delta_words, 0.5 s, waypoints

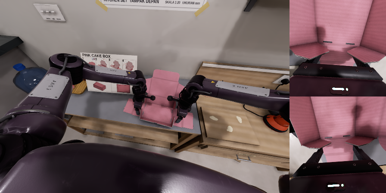R 223 604 285, 0 100 0, 27 0 96, 100. L -35 641 359, 0 100 0, -26 0 -96, 99. Base. Head 13 54. Camera 656, 0 81 58, 100 0 0

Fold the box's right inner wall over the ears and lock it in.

R right 9 up 2 near 9 tipaway 1 cw 11 tipleft 1 close 40 L left 1 down 8 near 1 tipaway 0 open 1 B500500500
